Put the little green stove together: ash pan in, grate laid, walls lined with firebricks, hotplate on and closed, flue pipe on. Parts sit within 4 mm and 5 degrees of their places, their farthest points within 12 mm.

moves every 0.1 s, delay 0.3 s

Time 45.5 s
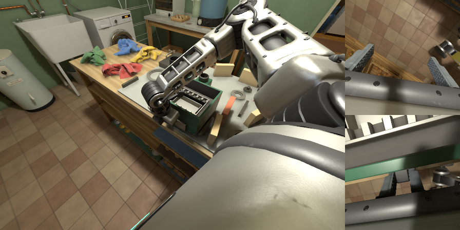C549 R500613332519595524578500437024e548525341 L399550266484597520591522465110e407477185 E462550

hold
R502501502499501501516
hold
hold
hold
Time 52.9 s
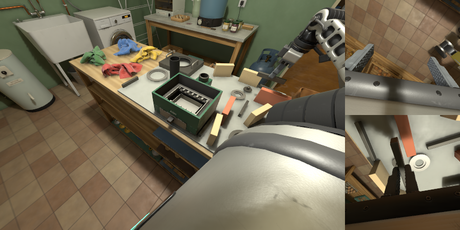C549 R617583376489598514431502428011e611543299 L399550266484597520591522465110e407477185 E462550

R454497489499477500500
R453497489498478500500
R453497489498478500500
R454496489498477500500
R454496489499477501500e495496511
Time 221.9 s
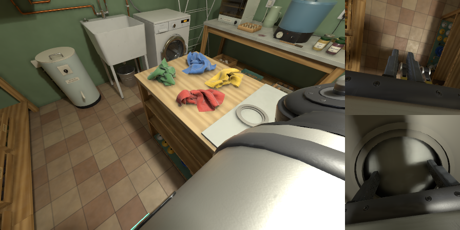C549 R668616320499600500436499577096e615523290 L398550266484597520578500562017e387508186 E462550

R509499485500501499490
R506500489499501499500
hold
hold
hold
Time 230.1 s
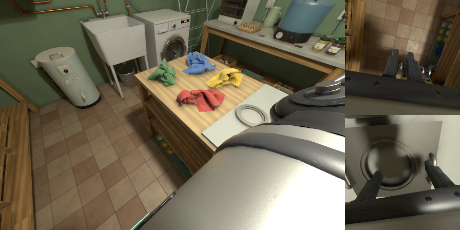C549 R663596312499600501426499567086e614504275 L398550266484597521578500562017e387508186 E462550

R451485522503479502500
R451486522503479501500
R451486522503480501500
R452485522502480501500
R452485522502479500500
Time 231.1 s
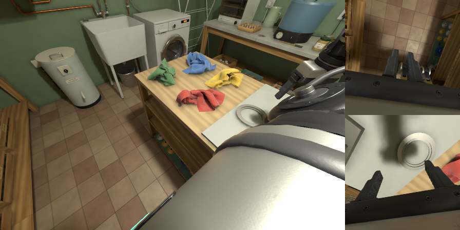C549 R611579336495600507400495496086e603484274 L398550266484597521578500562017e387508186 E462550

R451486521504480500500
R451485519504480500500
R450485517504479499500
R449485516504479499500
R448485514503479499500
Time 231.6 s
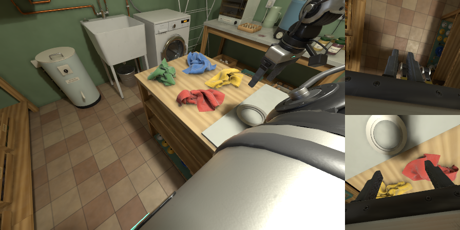C549 R582571349492599511411498455086e600482280 L398550266484597521578500562017e387508186 E462550

R448485511504479499500
R448485508504479499500
R447485504504479499500
R447484501504479499500
R447485496504479499500
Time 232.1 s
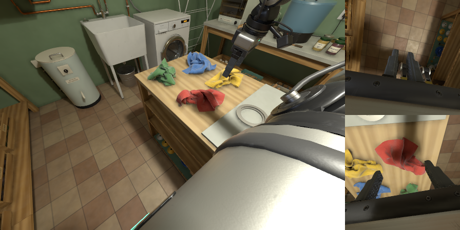C549 R555562356490599514435504424086e597482290 L398550266484597521578500562017e387508186 E462550

R448485491505480499500
R449486486505481499500
R449486482504481498500e482496516
R450487480504481498500e480496517
R451488480504482499500e479498518
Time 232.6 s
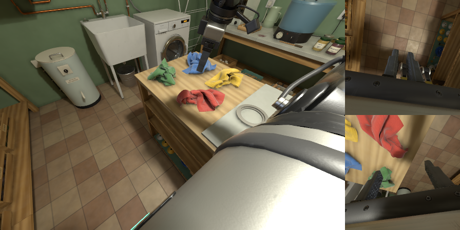C549 R527554354487598517469513406086e589481301 L398550266484597521578500562017e387508186 E462550

R452490480504482498500e476500520
R455494481504483498500e474501520
R467501486503488499500e479503517
R479507491501493500500e487506514
R491506496500496500500e495505508
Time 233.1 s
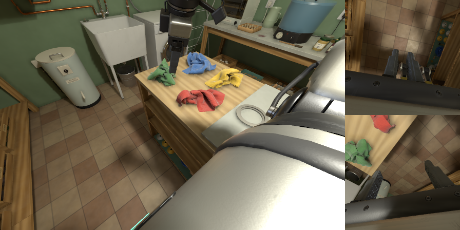C549 R500548344486597520503521402086e577479310 L398550266484597521578500562017e387508186 E462550

R497502499
hold
hold
B499500500
B491500500
B477500500
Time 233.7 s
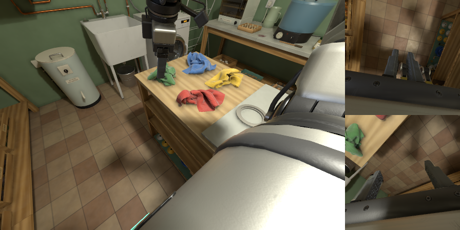C549 R492550340485597520513522403086e570480316 L398550266484597521578500562017e387508186 E462550

B461500500
B450500500
B444500500
B444500499
B450500499
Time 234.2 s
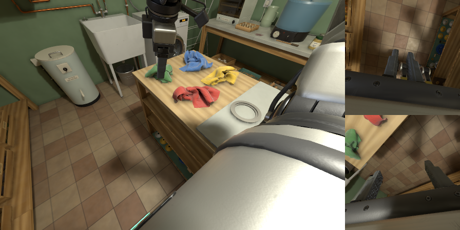C549 R493550340485597520513522403086e570480316 L398550266484597520578500562017e388508186 E462550

B461500500
B476500500
R499501502500500500500
B500500496
B502500490
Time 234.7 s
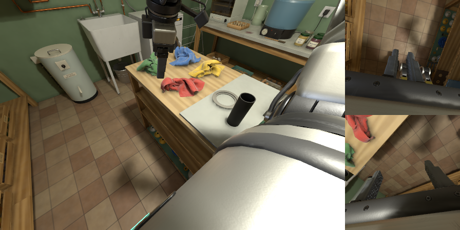C549 R492550341484597521513523403086e569480318 L398550266484596521578500562017e386509187 E461550

B501500482
B500500475
B499500469
L500500501 B499500463
B500500457
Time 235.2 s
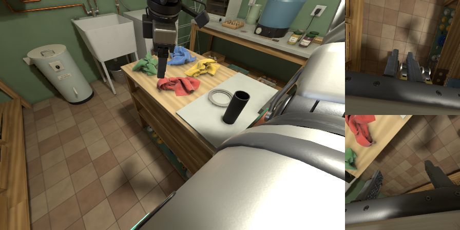C549 R493550341484597521513523403086e569480317 L398550266484596521578500562017e388508185 E462550

R501500500 B500500451
B500500446
L501500500 B500500440
B500500435
B500500431
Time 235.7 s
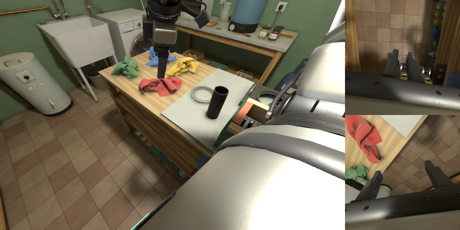C549 R493550340484597521513523403086e569480317 L398550266484597521578500562017e388508184 E462550

L500500501 B500500428
B500500425
R501500500500501500500 B500500421
B500500418
B500500417
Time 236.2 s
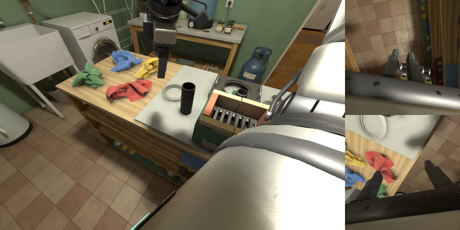C549 R493550340484597521513523403086e571480316 L399550266484597520578500562017e387508186 E462550

B500500416
B500500415
B500500414
B500500414
B500500415
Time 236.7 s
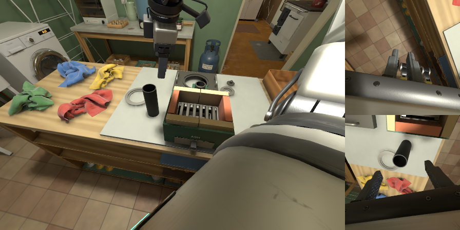C549 R493550340484597521512523403086e568481318 L399550266484597520578500562017e388508183 E462550

B500500417
B500500419
B500500421
B500500424
B500500428
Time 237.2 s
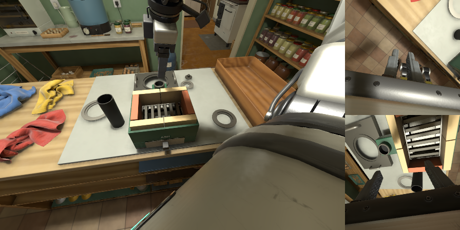C549 R493550340484597521512523403086e568481318 L399550266484597520578500562017e388508183 E462550

B500500432
R499500500 B500500436
B500500440
B500500445
L500500499 B500500451
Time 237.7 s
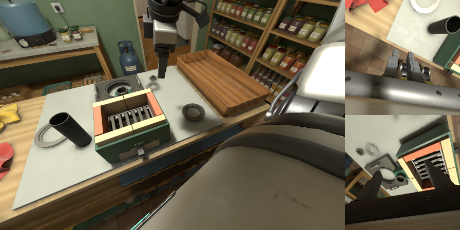C549 R493550340484597521512523403086e569481317 L399550266484597520578500562017e388508184 E462550

B500500457
B500500463
B500500469
B500500475
R499500500500499500500 B500500482
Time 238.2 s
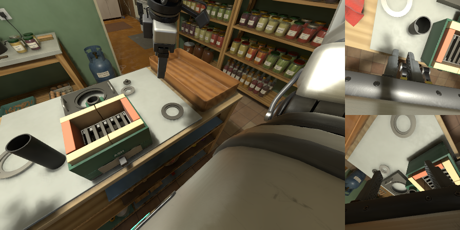C549 R493550341484597521512523403086e569480317 L399550266484597520578500562017e388508185 E462550

L499500499 B500500489
hold
R499500499
hold
hold
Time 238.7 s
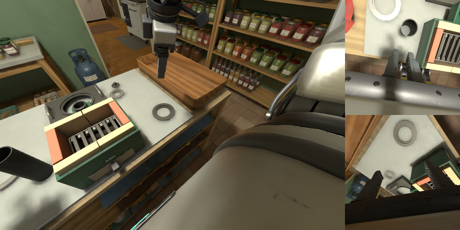C549 R493550341484597521513523403086e570480316 L398550266484597521578500562017e387508186 E462550

hold
E502500
E518500
E548500
E582500
E609500
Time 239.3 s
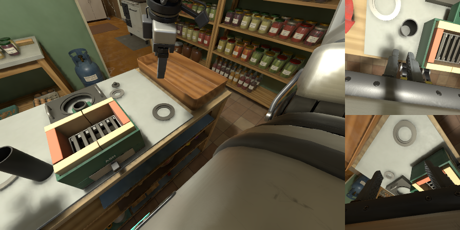C549 R493550340484597521512523403086e571480316 L399550266484597521579500562017e387508187 E462550

E620500
E613500
E587500
E552500
hold
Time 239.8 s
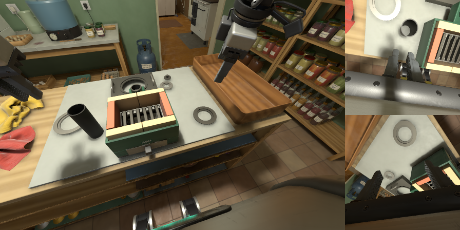C549 R544550333495597526466523409086e602480275 L426550310495597526598500519017e380508244 E489550

hold
hold
hold
hold
hold
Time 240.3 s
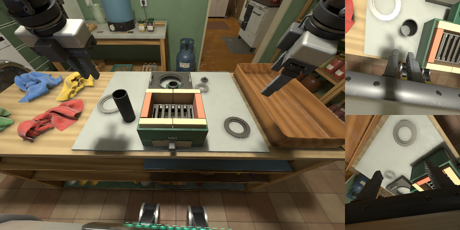C549 R568550320502597526446523419086e610480250 L448550326501597526600500495017e386508273 E503550

hold
R501499501501501501500
R503497503502502502500
R507494505504503503500
R510491508506504504500
R513489510508505506500e510506485
R516487512510506508500e511508482
R519483514511507510500e514512480
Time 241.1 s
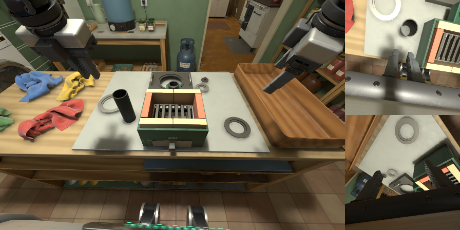C549 R570548321499595530442524422086e612481248 L448550326501597526600500495017e387508273 E503550

R521482515513509511500e516517479
R523481515514509512500e518521478
R524480515515509514500e519526478
R525479516517509516500e518530479
R525479517518508517500e517534481
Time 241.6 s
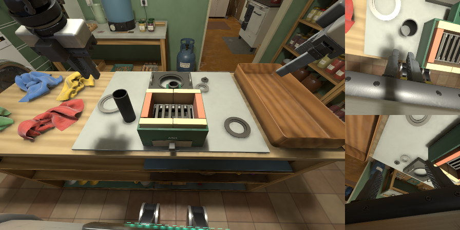C549 R579540328489586550428527436086e618487239 L448550326502597526600500495017e387508273 E503550

R523479517518507517500e517539484
R519481517518507518500e515542490
R515482519519505520500e513547496
R510482520519503520500e510548503
R505483522518502520500e508548512
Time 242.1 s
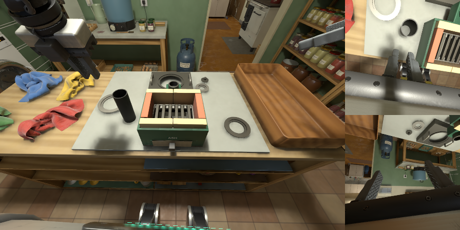C549 R592529337475560576412520456086e628505228 L448550326502597526600500495017e387509273 E503550

R499485525516501521500e503547519
R493491529512500522500e499546528
R489499533507500522500e494541536
R482509538501498521500e490535541
R476522542495497520500e485529546
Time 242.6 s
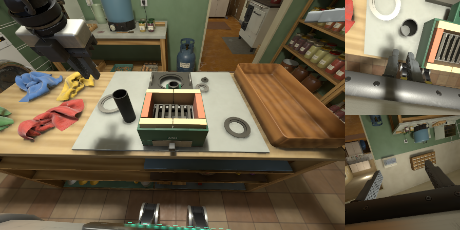C549 R595520349463521591407497463086e633530232 L448550326502597526600500495017e386509273 E503550

R468532545488497518500e481522549
R459541545483496514500e477514551
R451544543479495510500e473507551
R446545538478495507500e470500550
R443542532478496503500e468493547
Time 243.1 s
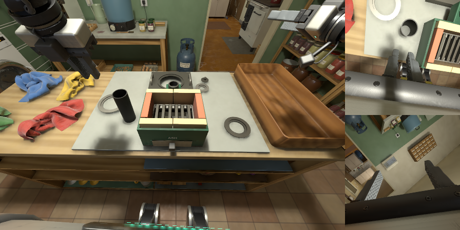C549 R582530371454513588416461462086e626548255 L448550326501596526600500495017e386508273 E503550

R444537526479497498500e466487544
R447530521481498495500e465482540
R453525517483500492500e465479534
R460519513486501490500e465477530
R467512511489502489500e466476525
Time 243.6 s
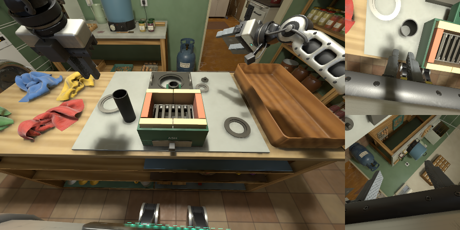C549 R552552389446541573422443474086e610547281 L448550326501596526600500495017e387508273 E503550

R474507510491504488500e467476520
R480502509494505488500e470476516
R485498507496505489500e473476512 Le500500500
R490495506497505490500e475479510
R493493506498505491500e478482506
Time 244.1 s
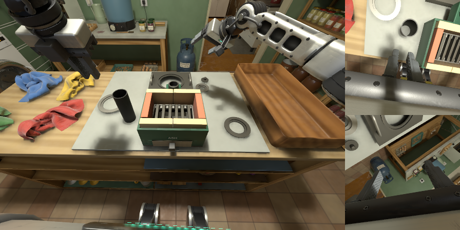C549 R534559395457564564412453488086e591535297 L448550326501597526600500495017e387508273 E503550

R496492505500504492500e483485504
R498493504500504493500e486487502
R499494503500503495500
R498496502
R500498501500501499500
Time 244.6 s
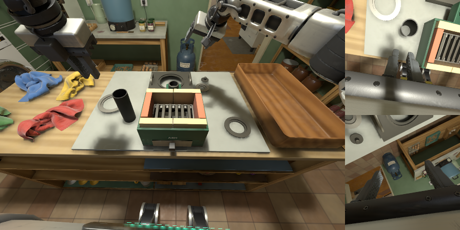C549 R529555399476573564404471498086e578524302 L448550326501597526600500495017e387508273 E503550

hold
R500500500
hold
hold
hold
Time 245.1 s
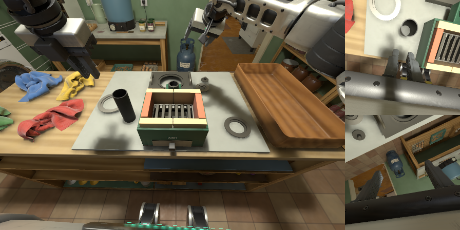C549 R529554400481574564403474501086e575521302 L448550326501597526600500495017e387508273 E503550

R502504492500500500460 L502496504501500500500
R505509482500500500460 L504494511502500500522
R510514471500500500474 L508500521504500500500
R511519465 L512511531505499500500
R509524469 L514520538506499500500
R506528478 L515525541508499500500
R502536493 L515527542508499500500e517504522
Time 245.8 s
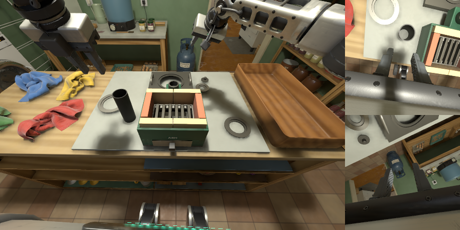C549 R531557393481574565403474501040e584522300 L449549331502596529600500495039e389507276 E503550

R498542507 L515528542508499500500e519505522
R495545518 L515529542508499500500e520508522
R492544524 L515529542508499500500
R491539527501499500500 L515528542508500499500
R492535527 L515529541508500499500
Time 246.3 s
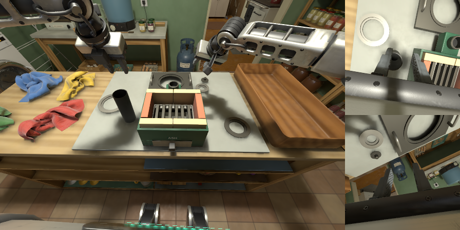C549 R533575385481574564403474501040e592529297 L457562352501591541600501497039e398510288 E503550

R494527522 L515529541508499500500
R495518515 L515528541508499500500
R498508508 L515528541507499499500
R499502503 L514529541507499499500
L513528539507500500500e533520514
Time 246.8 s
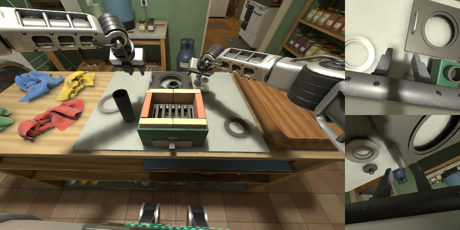C549 R529595398480574564403474500040e577541301 L465577374500585553600501498039e411518300 E503550

L511527536507500500500
L508521528
L504516519503500500500
L502507510
L500503503
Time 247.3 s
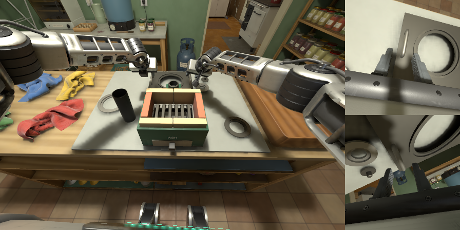C549 R528596400480574565403474500040e573542302 L473592395500578562600500499039e427529308 E503550

hold
hold
hold
R498505504500501500500 L500504505
R497511508500502500500 L500509509
R496514511 L500514512
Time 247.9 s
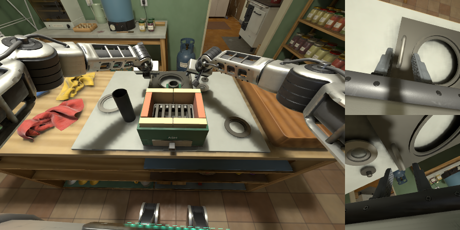C549 R528596400480574565403474500040e574542302 L474596400500576564600500499039e433533309 E503550

R497513512 L500514512500500499500
R497511510 L500512510
R498508507500500500500 L500510508
R499505504
L500501502
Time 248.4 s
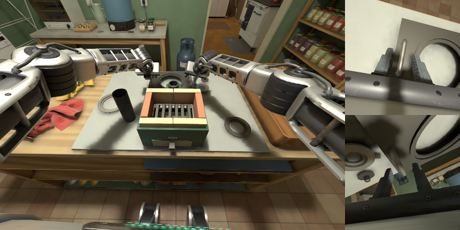C549 R527601403481574565403474501040e564546303 L474600404500577564600500499039e438538310 E503550

hold
R499500500500500500460 L500500500500500500460
R500500500
hold
hold
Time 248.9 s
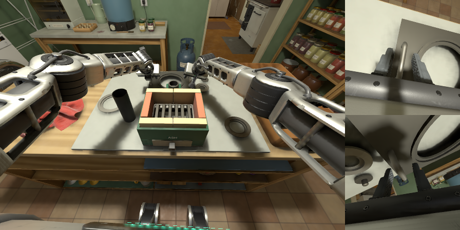C549 R527604406481574565403474501040e557547303 L474603407501576564600499499039e442541310 E503550

hold
hold
R499490500 L500491501
R499480501 L500481501
R499468502 L500469501
R499460501 L501460501
